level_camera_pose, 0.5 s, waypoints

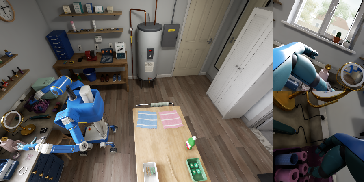R -1353 1198 1000, -40 86 30, -74 -12 -66, 42, tips 15 19 124, 21 76 125, 4 76 125. L -995 1055 448, -72 24 65, 69 32 64, 96, tips 15 12 123, 21 -106 124, 4 -106 125. Base. Camera 1280, -1 70 72, 100 1 0
R162799500460586530426488434042t500500500i500500500m500500500 L251764362428524565569532564096t500500500i500500500m500500500 B500500500

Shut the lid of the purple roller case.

R143788511462593503411465472059t500490500i500509500m500510500
